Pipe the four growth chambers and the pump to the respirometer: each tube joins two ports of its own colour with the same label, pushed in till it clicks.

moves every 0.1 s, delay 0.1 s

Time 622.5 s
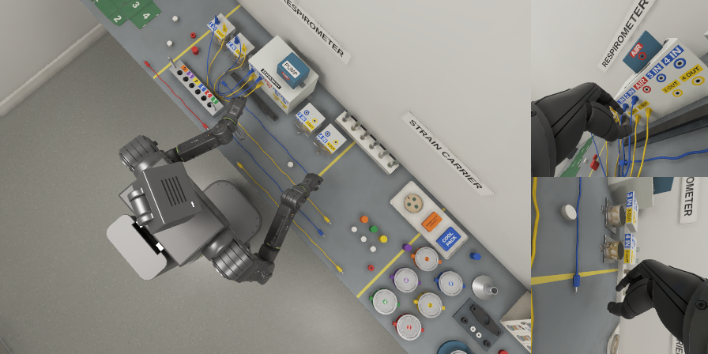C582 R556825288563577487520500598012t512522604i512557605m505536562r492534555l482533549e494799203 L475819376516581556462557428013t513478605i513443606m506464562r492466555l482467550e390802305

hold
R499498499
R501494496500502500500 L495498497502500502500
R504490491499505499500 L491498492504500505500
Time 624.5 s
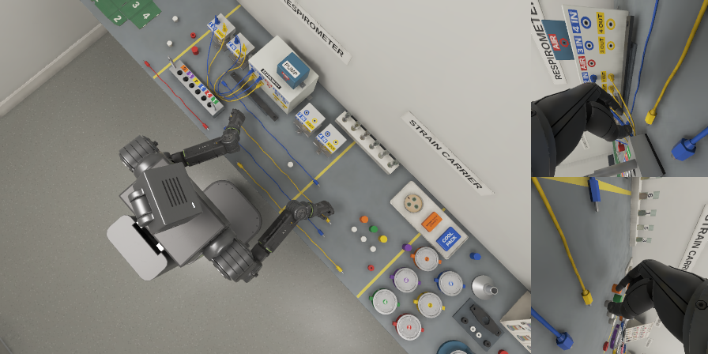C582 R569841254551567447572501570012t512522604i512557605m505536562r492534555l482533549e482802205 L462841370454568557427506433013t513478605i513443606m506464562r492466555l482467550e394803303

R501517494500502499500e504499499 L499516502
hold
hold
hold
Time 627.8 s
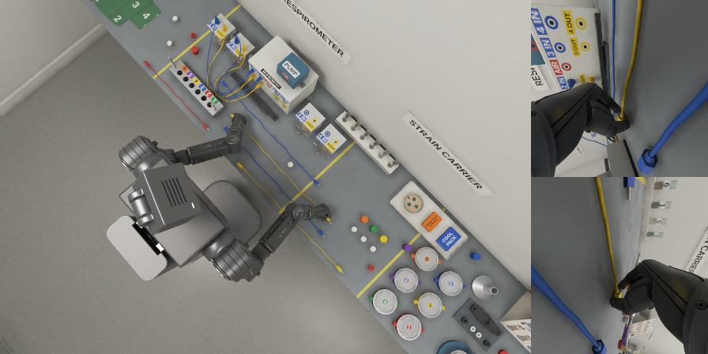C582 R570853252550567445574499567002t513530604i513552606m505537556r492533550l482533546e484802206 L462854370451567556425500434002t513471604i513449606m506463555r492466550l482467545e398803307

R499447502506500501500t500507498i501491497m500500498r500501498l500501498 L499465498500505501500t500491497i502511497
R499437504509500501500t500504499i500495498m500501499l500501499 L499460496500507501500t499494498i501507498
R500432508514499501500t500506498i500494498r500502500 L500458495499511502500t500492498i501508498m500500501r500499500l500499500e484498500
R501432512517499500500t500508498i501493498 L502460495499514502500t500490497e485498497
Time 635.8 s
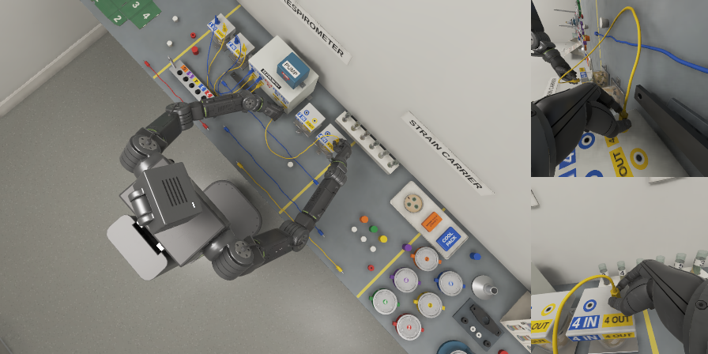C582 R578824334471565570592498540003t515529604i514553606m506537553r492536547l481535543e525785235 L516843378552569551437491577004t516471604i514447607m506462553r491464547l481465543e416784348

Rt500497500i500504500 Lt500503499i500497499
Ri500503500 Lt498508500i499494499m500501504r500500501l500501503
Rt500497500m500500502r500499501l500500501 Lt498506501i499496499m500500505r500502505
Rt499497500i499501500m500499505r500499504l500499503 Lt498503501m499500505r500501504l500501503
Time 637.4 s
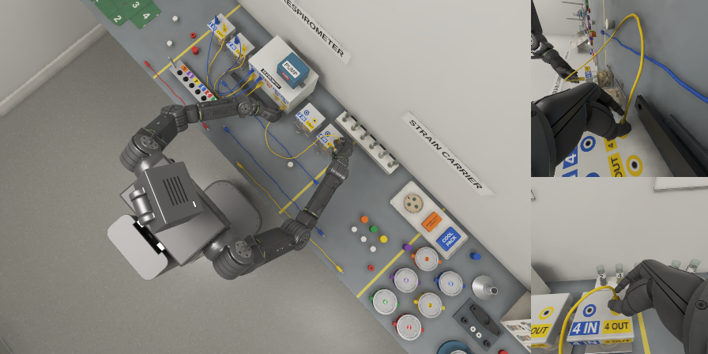C582 R579820335474573563592500538005t513526605i513552606m506537562r492534556l482533550e526783236 L513843374552568551431498573006t513474605i513448606m505464562r492466555l482467550e410786347

Rt500505500i501494500 Lt500496500i501507500
R499499499t500500499i501493500 Lt500495500i501507499
Rt500504499i500496499e503497500 Lt500497500
Rt500507498i501493497m500500498r500500498l500500498 Lt500494498i501508497
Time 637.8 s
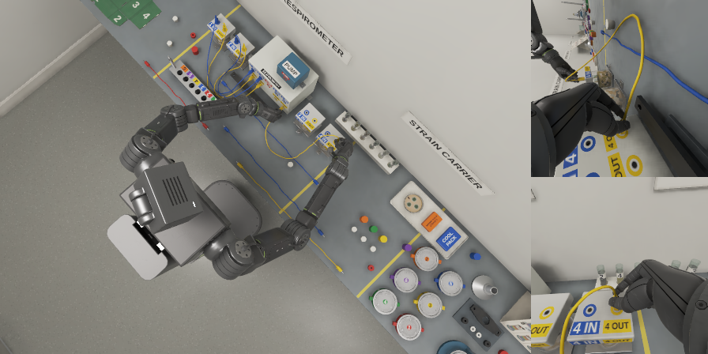C582 R579820335474573563592500538000t513529605i514547606m506537562r492534556l482533550e526783236 L513843374552568551431498573000t513470605i514454606m505464562r492466556l482467550e410786347

Rt500510498i501494497m500500497l501500498 Lt501489496i502512495m500500498r500500498l501500498
Rt500511497i501493497r500500497 Li502512495m500500497
R499501499i501493497m500500497l501500498 L500498500i502512496r500500497
R498503498t500512497i501492497r500500498 L502498502m500500497l501500498
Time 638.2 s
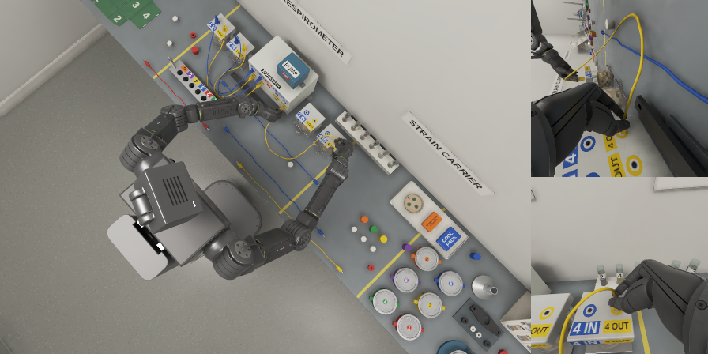C582 R579820335474573563592500538000t513529605i514543605m506537559r492534553l482533548e526783235 L513843374552568551431498573000t513470605i514456606m505464560r492466554l482467549e410786347

R498506498t501512497m500500497r500500498l500500498 L504497504r500500498
R499510498t501513496i502491497r500500498l500500498 L507497506
R499511499t501515496i502490497m500500498r500500498 L508497507m500500497r500500498l500500498
Rm500500498r500500498l500501498
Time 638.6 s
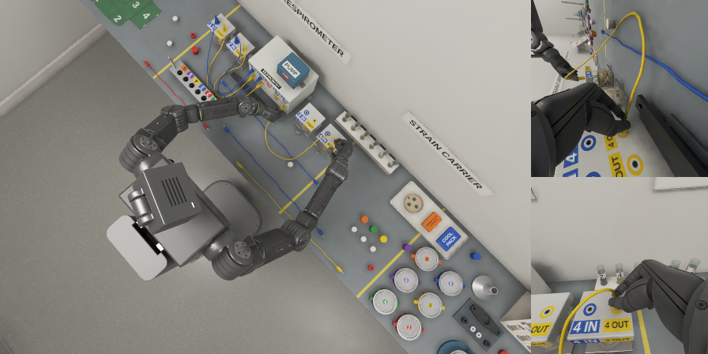C582 R578820335474572564592499538000t513529605i514543605m506537556r492534551l482533546e526783235 L513843375552569551431498573000t514471605i515457605m505464557r492467552l483467547e411786347

R500509500r500501498
Rm500501498 Lm500499498r500500498l500499498
hold
Rr500501499l500501499
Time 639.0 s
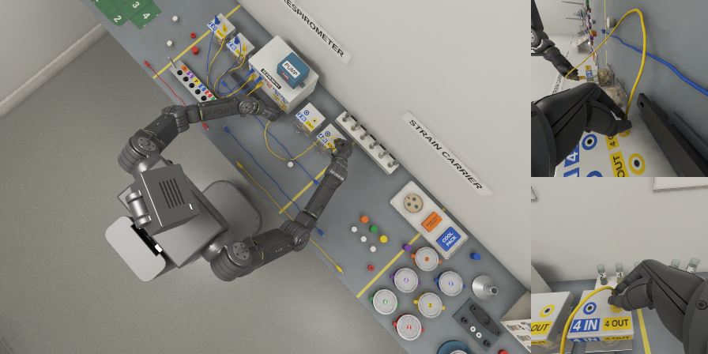C582 R578820334474572564592499538000t515531605i515545606m506537553r492534549l482534544e526783236 L514842375552569551431498573000t515472605i515457605m505463554r492467549l482466544e412786347

hold
R501507500 L507500506m500499499r500499499l500499499
R501505500 L509500507
Rr499501499 L510500508
L510499508
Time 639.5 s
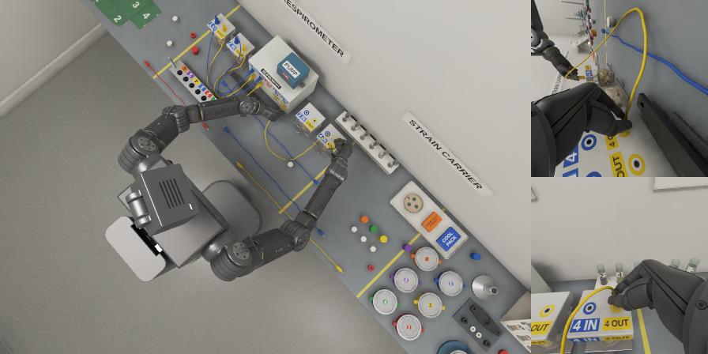C582 R578820334474572564592499538000t515531605i515545606m506538553r492535548l482535543e526783236 L514843375552569550432498573000t516472605i515458605m505462553r492466548l482465543e413786347

L510499508t497487496r499499499
L509499507
hold
L506500505501500499500
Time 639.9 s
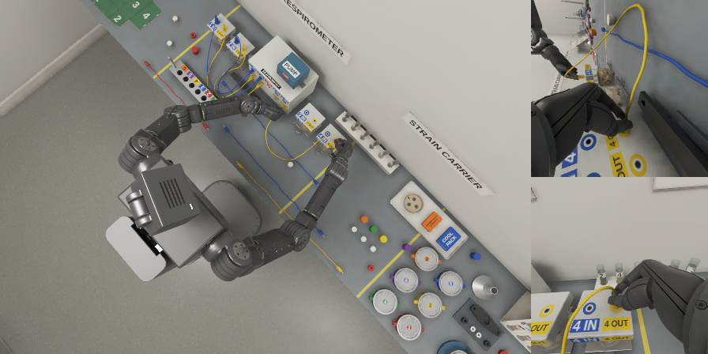C582 R578820334474572564592499538000t515531605i515545606m506538553r491536547l482535543e526783236 L516843376552569551432498573000t517472605i515458605m505462553r491465547l482465543e414786347

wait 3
R501510501 L502500502
R502513501 L499499499
R502515501 L499499498
hold
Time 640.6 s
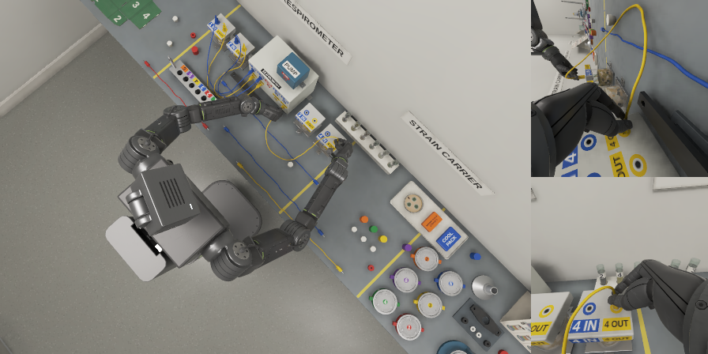C582 R579820335474572564592499538000t516531605i515545606m506538553r491536547l482535543e526783236 L515843375552568551432498573000t516472605i515458605m505462553r491465547l482465543e414786346

R501511500 L500499499
hold
hold
hold
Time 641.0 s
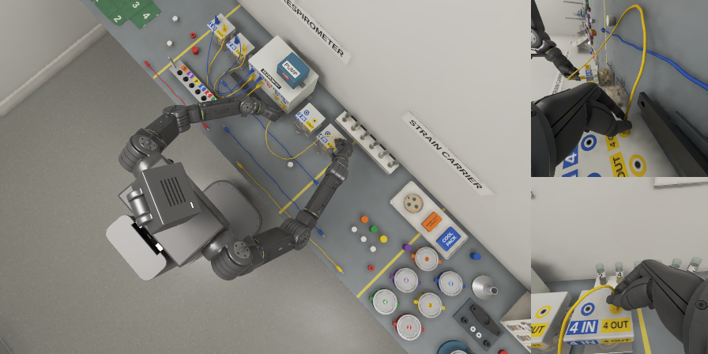C582 R579822335474572564592499538000t518530606i516543606m506538553r491536547l482535543e526783237 L515843375553568551432498573000t515472605i515458605m505462553r491465547l482465543e413786347

hold
R498504499 L499499500
R497500498 L498499501r500499500
R497498498t496508497i500495498m500499502r500500501l500500501 L497499500t498491497i500504498m500501502r500500501l500500501
R497497498t495499499i498505500m500500505r500499503l501499504 L496499500t498500499i499494500m500500505r500501503l500501502
R497497498499500500500t496492499i498512500m500499508r500498507l500499504 L496499499t498506499i499487500m500501508r500501507l501502506
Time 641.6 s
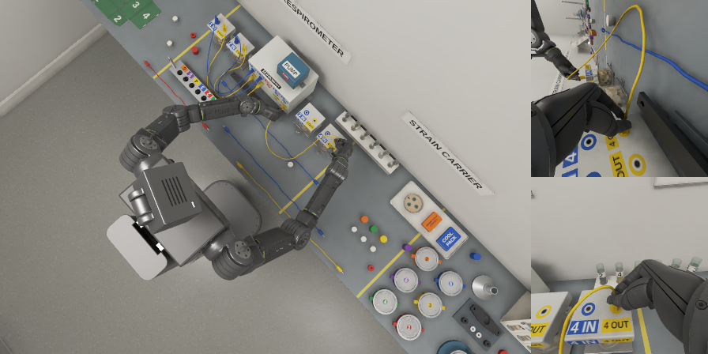C582 R579822335474572564592500538000t517531606i515544606m506538553r491536547l482535543e526783236 L515843375552568551432498573000t515472605i514457605m505462553r491465547l482465543e412786347

R498496497t496491499i498513499l500499503 L496498498t498507499i499486499m500500505r500501505l500501504
R500492494500500499500t497492499i498511499m500500504 L494493494500499500500t499506500i499489498m500501504
R501487489500500497500t499497500i499504500r500500502l500500501 L491486491500498500500t499502500i499495499m500500502r500500502l500500501
R502485482501499493500l500500501 L489473490500495500500l500500501
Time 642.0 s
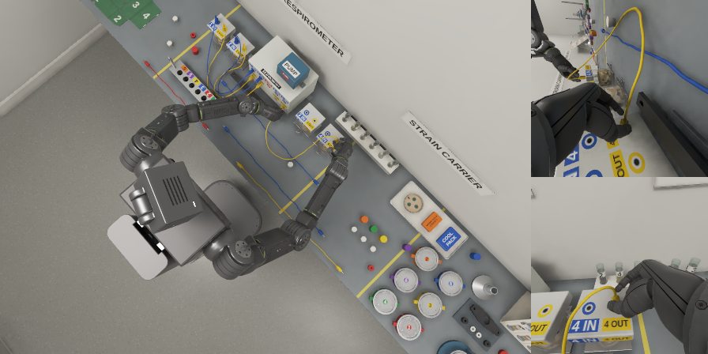C582 R579821334474573563592500538011t513522604i513556605m506537561r491534554l482534547e526783235 L514842375552568551431498573012t513478604i513444605m505463560r491466553l482467548e410786347

R501487476501498487500l500500501 L490461491499491500500m500500501r500500502
R499492472501497482500i500499500l501500501 L493452496499487500500l501500501
R496498472500496478500 L497449502498483500500
R493505473499496476500 L499451507499480500500
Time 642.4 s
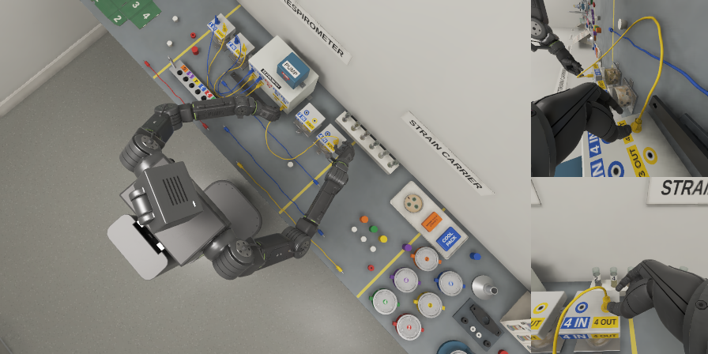C582 R580817328481575563591489540012t512522605i513557605m506537562r491534555l482534548e526785227 L511832373548569554426498568013t512478604i513443605m505463562r491466555l482467549e404786348

R491509475497497475500l500500501 L500455509499478500500l500500501
R488512477495498475500 L498461510499477500500
R486513479493499475500 L496467509499477500500
R484514481491501476500l500499501 L492475508500476500500
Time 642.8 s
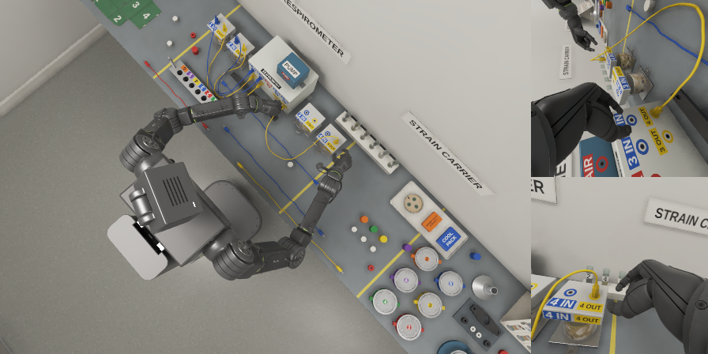C582 R578819320499579561584468543012t512522605i513557605m506537562r491534555l482534549e520789218 L511818375535570562414499550013t512478604i513443605m505463562r491466556l482467550e404789344

R483514483489503477500 L490483506500476500500
R483514484486505479500 L486492504500476500500
R482513485484506481500 L484499502501476500500
R482512486482507483500l501500500 L481506500501477500500
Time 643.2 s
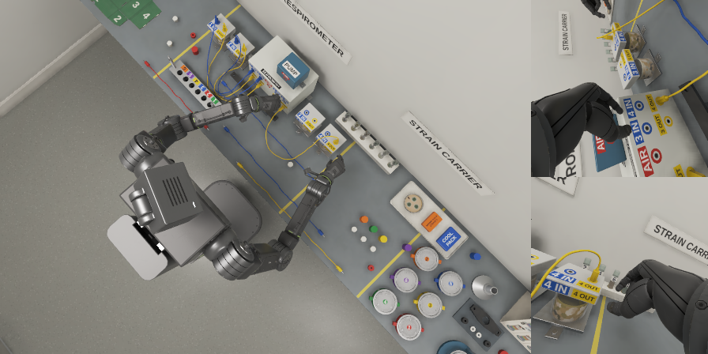C582 R574824314521583552575453546012t512522605i513557605m506537562r491534555l482533550e509796216 L507812378519570569404499527013t512478604i513443605m505463562r491466556l482467550e407793337

R482511487481508484500 L480511499501477501500
R482511488479508486500e471510510 L479515498501478501500
R483510489478508488500e483505507 L479518498501478501500
R483511489477508490500e494502504 L479520498502478501500e502509475
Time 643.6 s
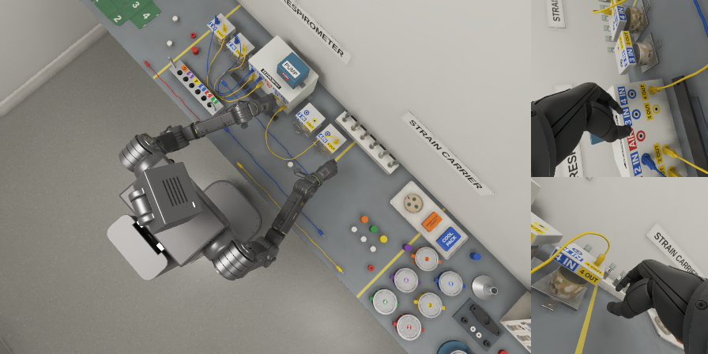C582 R569828310539586533570449551012t512522605i513557605m506537562r491534555l482533550e497801219 L501814378501570571400499503013t512478604i513443605m505463562r491466556l482467550e408797328

R485510490477507491500e503499503 L480522497502478501500e500506482
R486510490476506493500e505499505 L480522498502479501500e501505485
R487509490475506494500e504499508 L481522499502480500500e501504489
R488510489475505496500e501500512 L482522500502480500500e502502492
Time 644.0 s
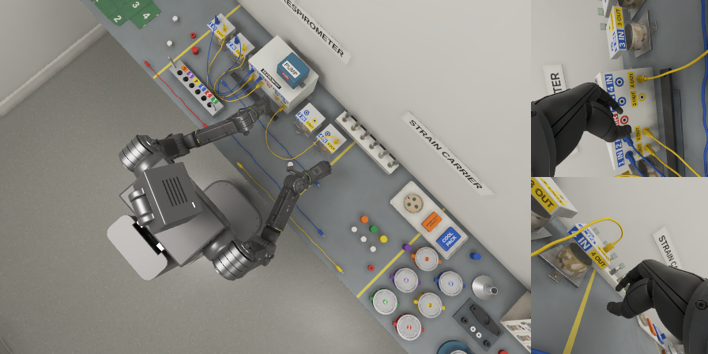C582 R565831306549587508569456557012t512522605i513557605m506537562r491534555l482533550e496801220 L494821378484569571402498479013t512478604i513443605m505463562r491466556l482467550e408800322

R488510489475504497500e495501516 L483522500502480500500e505502492
R490511489474504499500e493501518 L484522501501480500500
R490512489474504499500 L485522501501481500500
R491514489474503500500 L485524501501481500500
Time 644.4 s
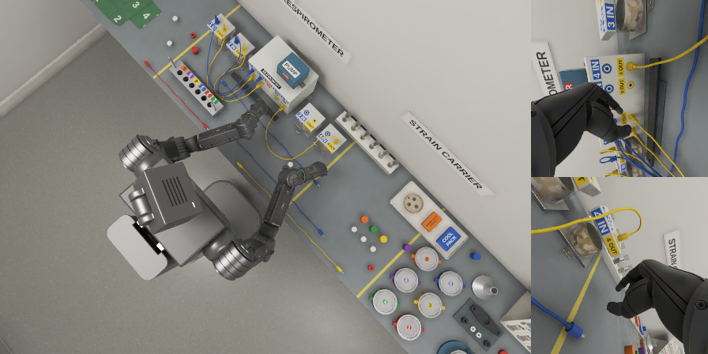C582 R562835302552583482571469564012t512522605i513557605m506537562r491534555l482533550e495801224 L488828378469568567409498459013t512478604i513443605m505463562r491466556l482467550e409801319

R492517489474503500500 L486526502502482500500
R492520489475502501500 L487531502502482500500
R493523490477502501500 L488534502502484500500
R495523492482502501500 L491533502501488499500
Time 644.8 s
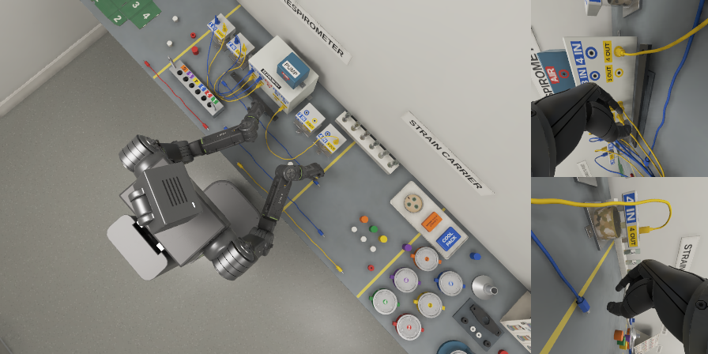C582 R559840298552575458573488568012t512522605i513557605m506537562r491534555l482533550e494801229 L484836379456567560419499441013t512478604i513443605m505463562r491466556l482467550e413801315

R497521495488501501500 L494528501500492499500
R498514497 L497519500
L498510499500498500500
hold
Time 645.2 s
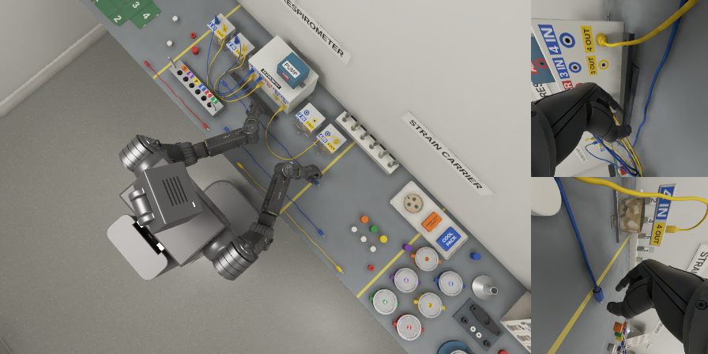C582 R558846295550567446574500568012t512522605i513557605m506537562r491534555l482533550e494801233 L481846379450567555426500433013t512478604i513443605m505463562r491466556l482467550e416801313

hold
hold
R499505499
R499511499500501500500
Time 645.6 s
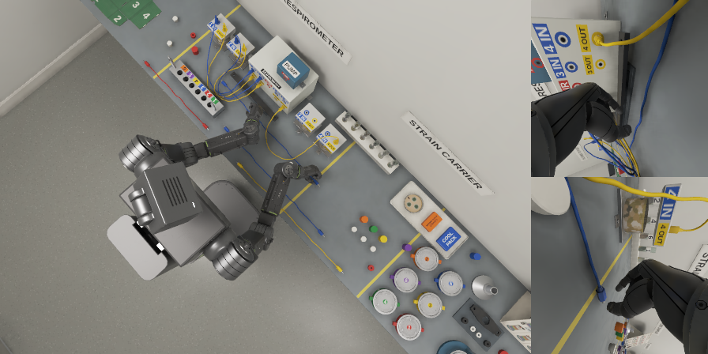C582 R558847295550567445574500568012t512522605i513557605m506537562r491534555l482533550e494801234 L481847379450567555426500432013t512478604i513443605m505463562r491466556l482467550e417801313

R499517499
R499519499
R499517499
R499513499
